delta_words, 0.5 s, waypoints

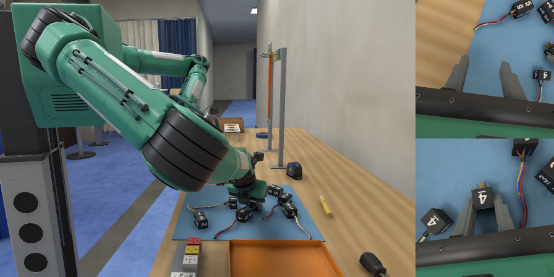R 138 397 826, 30 80 51, 86 0 -52, 27. L 39 282 1010, 60 80 6, 11 0 -99, 46. Base. Camera 415, -1 21 98, 100 2 0

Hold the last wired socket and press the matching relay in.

R left 1 up 61 near 14 tipaway 1 ccw 12 tipleft 11 close 27 L right 23 down 55 near 153 tipaway 0 B500500500
